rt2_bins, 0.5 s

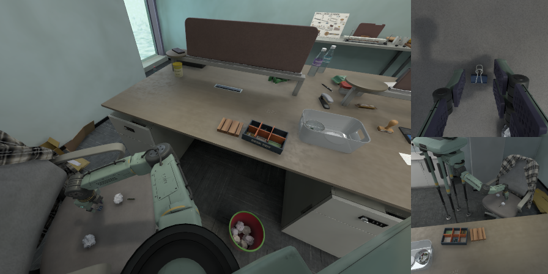R 684 394 560, 13 24 -96, 87 -50 0, 34. Base. Camera 231 -29 1335, 65 -25 -72, -36 -93 0

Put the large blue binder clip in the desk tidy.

0 128 128 113 128 128 128 182 128 128 128
